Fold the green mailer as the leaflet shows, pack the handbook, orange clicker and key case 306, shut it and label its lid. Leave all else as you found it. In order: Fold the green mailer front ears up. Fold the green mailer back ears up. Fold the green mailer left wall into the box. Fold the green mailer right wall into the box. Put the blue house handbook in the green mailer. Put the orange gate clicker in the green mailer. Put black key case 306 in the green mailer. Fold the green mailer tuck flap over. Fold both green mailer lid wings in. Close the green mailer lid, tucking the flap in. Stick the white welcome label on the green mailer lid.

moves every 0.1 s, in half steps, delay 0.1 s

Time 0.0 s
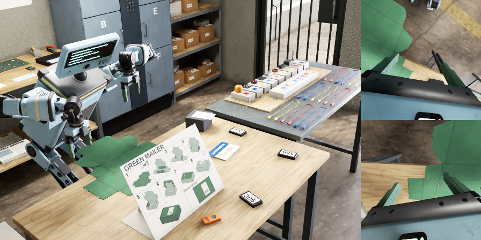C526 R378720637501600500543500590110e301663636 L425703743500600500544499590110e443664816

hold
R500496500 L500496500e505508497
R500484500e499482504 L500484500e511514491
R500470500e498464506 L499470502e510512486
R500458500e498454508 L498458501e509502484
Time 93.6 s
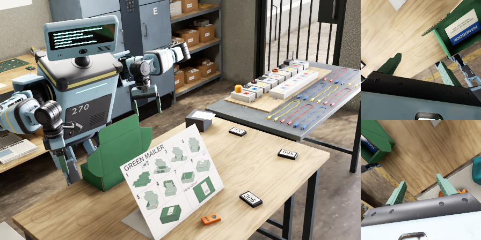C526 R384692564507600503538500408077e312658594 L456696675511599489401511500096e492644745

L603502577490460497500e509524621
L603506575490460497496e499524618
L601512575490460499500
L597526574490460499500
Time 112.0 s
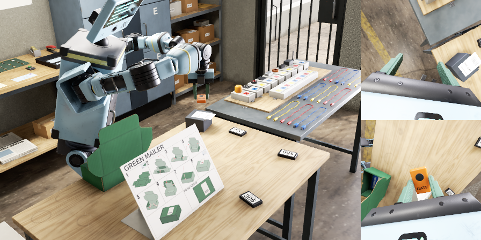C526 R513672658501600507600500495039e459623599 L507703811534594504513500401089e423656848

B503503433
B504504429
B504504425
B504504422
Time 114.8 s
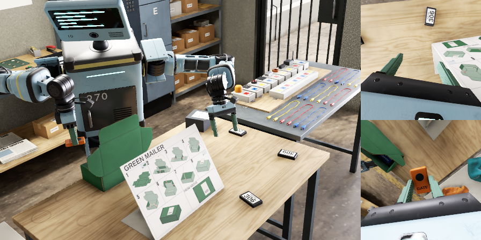C526 R396672573507600502529500404039e322623605 L538703629515594470411500455089e545656721

hold
L528526467498498499500
L556552435496496499500
L566564421497496497500
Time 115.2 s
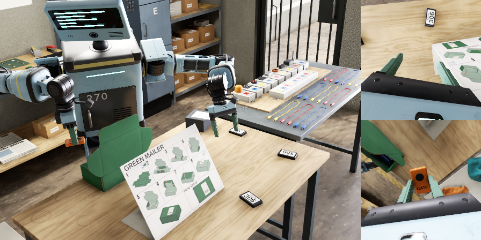C526 R395672573507600502529500404039e322623605 L540705627516594469411500454089e545658719

L565560419497496497500
L555560416495494496500
L546558413495494496500
L531558405495494496500
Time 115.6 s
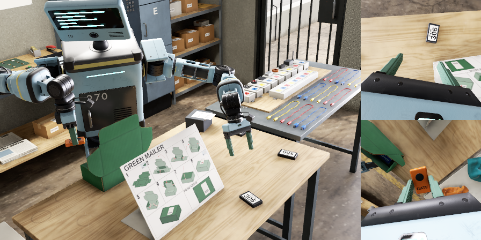C526 R395672573507600502529500404039e322623605 L554719609518593467413500451089e542667704

L515554396495494496500
L499552394495496496500
L491544400495496494500
L492528440
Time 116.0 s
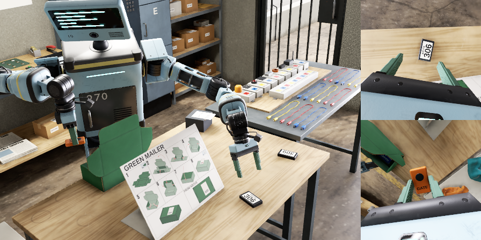C526 R396672573507600502529500404039e322623605 L558731588520592465415499448089e533675682

L496508478
hold
L500498500
L500504500498500499495
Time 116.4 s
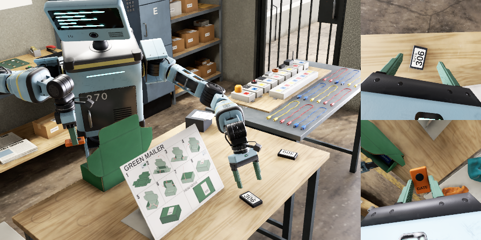C526 R395672573507600502529500404039e322623605 L557734580522591465415500447089e527676674

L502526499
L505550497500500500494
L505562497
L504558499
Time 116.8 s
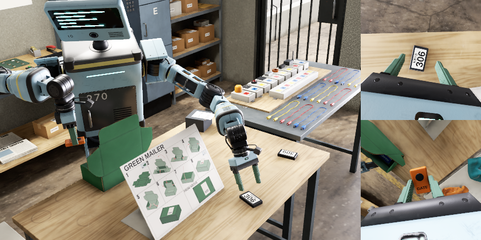C526 R395672573507600502529500404039e322623605 L557740580523591464415500447078e526678673

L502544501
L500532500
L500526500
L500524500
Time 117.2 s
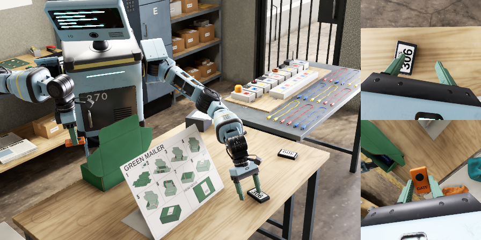C526 R395672573507600502529500404039e322623605 L558750579523591464415500447078e522682670

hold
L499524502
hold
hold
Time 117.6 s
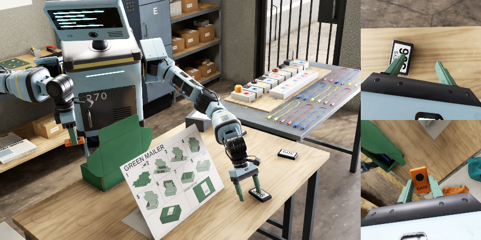C526 R395672573507600502529500404039e322623605 L558750579525590464415502447078e521682669

L499486502
L499456502
L501452496
hold
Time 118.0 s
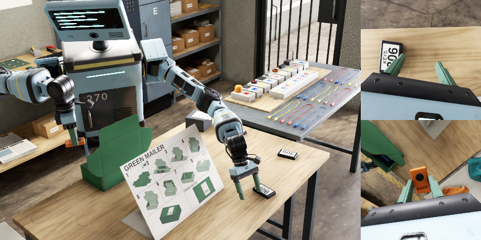C526 R396673573507600502529500404039e322623605 L558746579524591465415502447078e524680671

hold
hold
hold
hold
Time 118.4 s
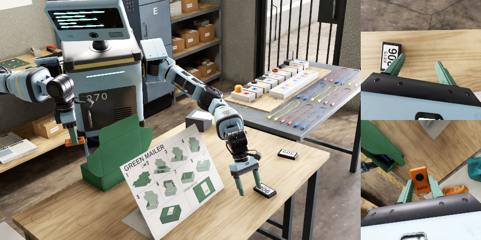C526 R395672573507600502529500404039e322623605 L558744579523591464415500447078e524679672

hold
hold
hold
L527508520500494500500
L550514542500488500500
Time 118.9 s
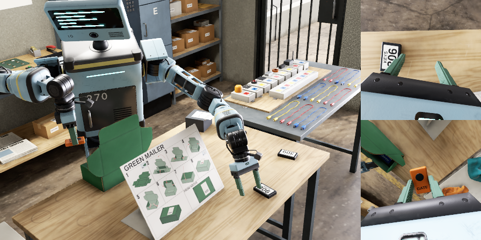C526 R395672573507600502529500404039e322623605 L558744579523591464415500447078e524679672

L562516551500484500500
L555516547500486500500
L544518536500488500500
L528524525500492500500
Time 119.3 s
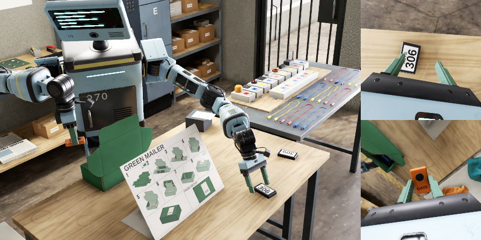C526 R396672573507600502529500404039e322623605 L570747589526590466421500439078e528680677

L513528512
L505528504
L500518500
hold
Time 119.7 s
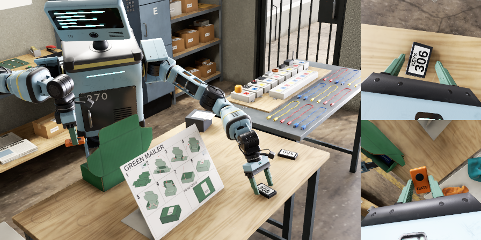C526 R395672573507600502529500404039e322623605 L574752592527591467423500436078e527682677

hold
L500500500500500500494
hold
L500500500500500500494
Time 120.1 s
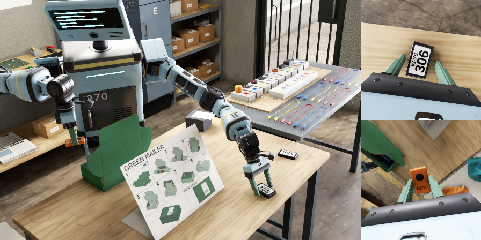C526 R395672573507600502529500404039e322623605 L574753592527590467423500436072e526682677

hold
L500500500500500500494
hold
L500502500500500500494
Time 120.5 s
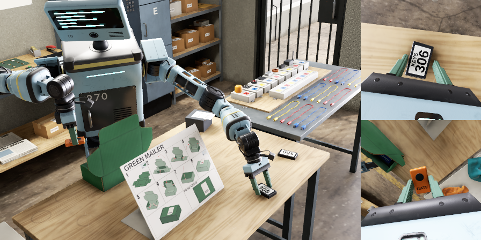C526 R395672573507600502529500404039e322623605 L574753592527590467423500436064e526682677

hold
L500500500500500500494
hold
L500500500500500500494
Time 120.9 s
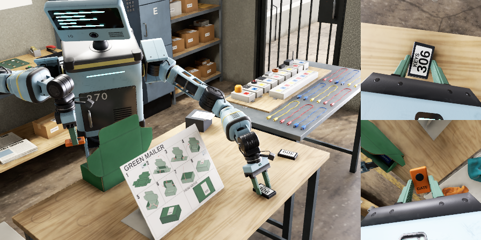C526 R395672573507600502529500404039e322623605 L574753592527590467423500436053e526682677

hold
L500500500500500500494
hold
L500496500
L500480500
L500456500
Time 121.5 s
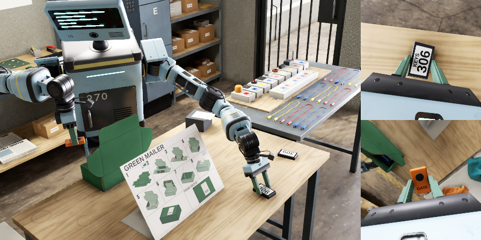C526 R395672573507600502529500404039e322623605 L574753592527590467423500436052e527682677

L500430500
L500412500
L500406500
L500412500
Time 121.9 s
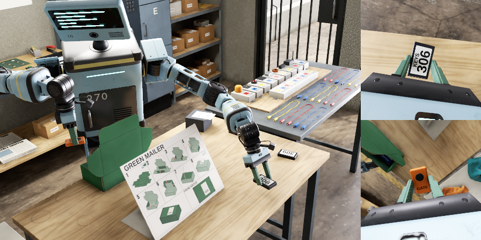C526 R395672573507600502529500404039e322623605 L574739592528590467423500436052e531677681

L500446500
L500482500
hold
hold
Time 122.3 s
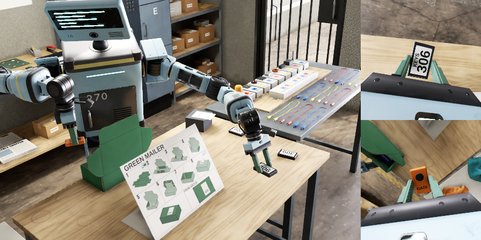C526 R395672573507600502529500404039e322623605 L574727592527591467423500436052e534672683

L489458501
L478418504
L476402505
L474408505501500502500
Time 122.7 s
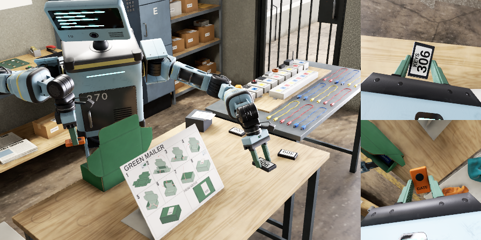C526 R396672573507600502529500404039e322623605 L572718592528590467423500436052e536669685

L472408504501502502500
L469410506502504501500
L460414507500508500500
L448418508500512500500
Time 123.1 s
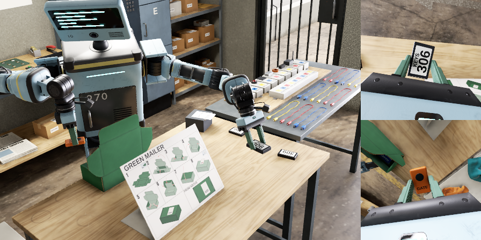C526 R395672573507600502529500404039e322623605 L566698594527591467423500437052e538662686

L435430510500518500500e507474510
L422444511500524500500e509478513
L413458512500528500500
L409466513502532501500
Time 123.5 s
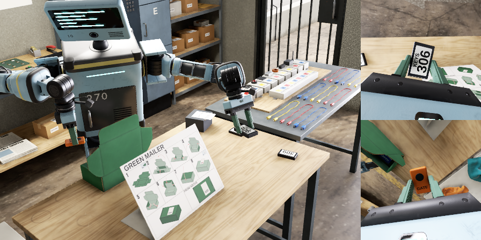C526 R395672573507600502529500404039e322623605 L552682596523590464415500447052e540657689

L407466513499534502500
L411472512499530502500
L445484509500518500500
L480494503
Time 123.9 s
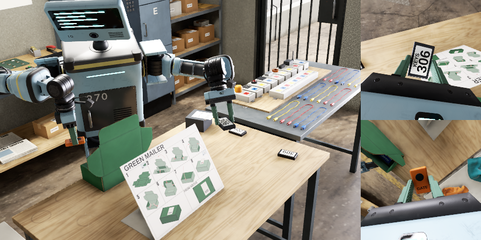C526 R395672573507600502529500404039e322623605 L532675599514590459405500469052e540656690

hold
hold
L500500500500502500500
L500500500
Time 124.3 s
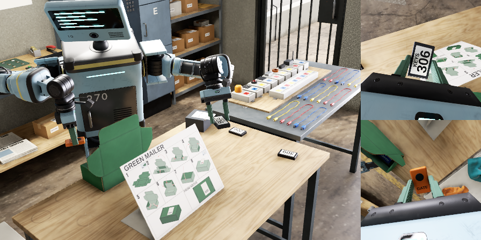C526 R396672573507600502529500404039e322623605 L529674599512590459404500471052e540655690

B499499501
B495496505
B489491510
B482486516
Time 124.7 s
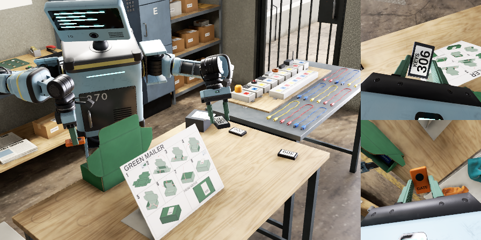C526 R396672573506600502529500404039e321623605 L530675600512591459404500471052e540656691

B476481521
B472477525
B468473529
B464470533
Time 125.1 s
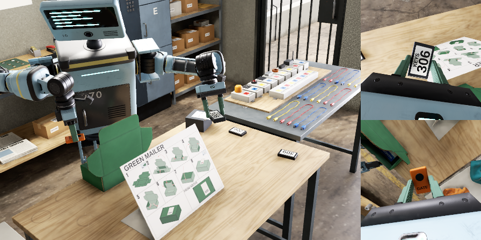C526 R393672580506600502535500406039e318623607 L525674615515590460406500466052e530656707

B460467537
B458464539
B456463541
B455462542
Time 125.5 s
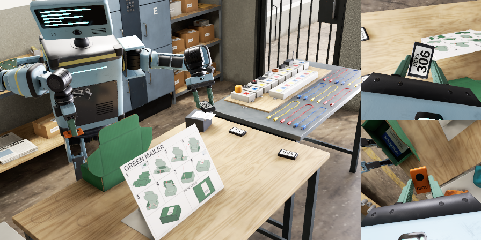C526 R389672593506600503545500411039e310623611 L516675642519590462410500456052e511656733

B454461542
B455461542
B455462542
B457464540
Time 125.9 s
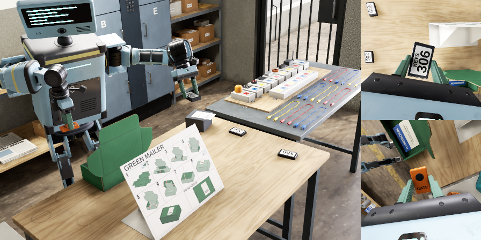C526 R381672606506600504556500417039e301623614 L501674671524590465417500445052e484656761

B459466537
B463468534
B467472531
B471476527
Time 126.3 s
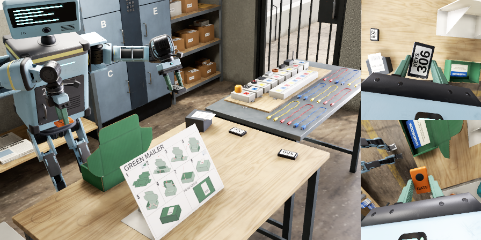C526 R373672617505600504565500424039e292623616 L484674696528590468424500435052e457656783

B475479523
B480484518
B485489513
B491493508
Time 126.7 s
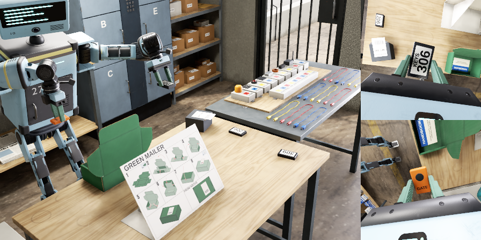C526 R367672623505600505571500429039e287623616 L472674710530590470429500430052e440656795

hold
hold
hold
R502512501e504522493 L502512501e503512497
